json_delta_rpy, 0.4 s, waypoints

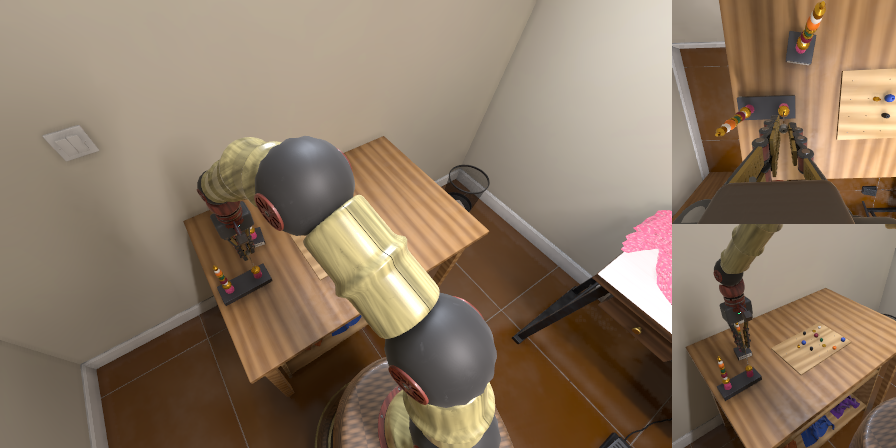R 556 357 193, 0 0 -100, 38 -92 0, 13. Base. Camera 50 183 977, 57 -11 -81, -18 -98 0

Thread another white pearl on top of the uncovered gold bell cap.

{"arm": {"position": {"x": 0.2, "y": -0.2, "z": -34.6}, "grip": 0.03}, "base": {"forward": 0.2, "left": -0.1, "turn_left": 0.0}}
